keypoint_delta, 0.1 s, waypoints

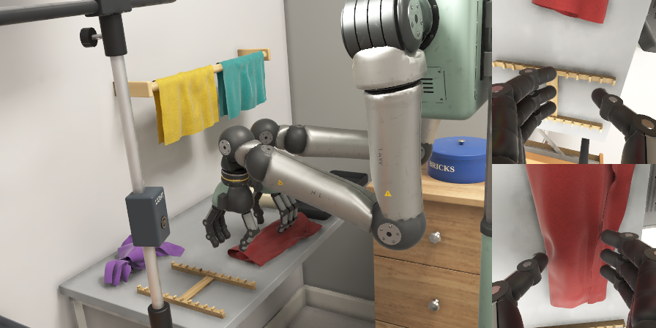R 14 577 1292, 0 100 -1, 79 0 -61, 59, tips 0 -39 145, 23 38 147, 0 38 146, -23 38 147. L -82 531 1103, -15 98 9, 83 17 -53, 39, tips 0 29 145, 23 -28 146, 0 -28 146, -23 -28 147. Base. Camera 1393, -3 31 95, 100 9 0

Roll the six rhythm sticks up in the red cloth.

R497501502485500514513500484t500488500i500511500m500511500r500511500 L500500500496499502504501498t500500500i500500500m500500500r500500500 B499500500
